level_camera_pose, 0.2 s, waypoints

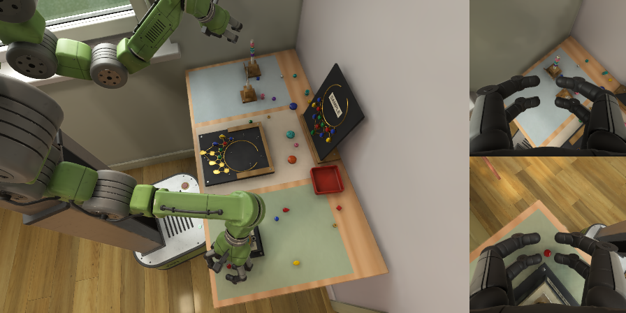R -92 778 31, -27 84 -47, -87 0 49, 19, tips 18 -18 131, 18 18 130, -18 17 131, -18 -17 130. L -69 553 736, 30 82 49, 85 0 -53, 22, tips 18 19 130, 18 -19 131, -18 -19 131, -18 19 131. Base. Camera 804, -8 89 45, 100 8 0
R477695258473584453413500549019t500500500i500500500m500500500r500500500 L483638434530582549585500447022t500500500i500500500m500500500r500500500 B500500500

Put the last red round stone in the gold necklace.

R477697258473584453413500549016t500503500i500497500m500497500r500502500 Lt500501500
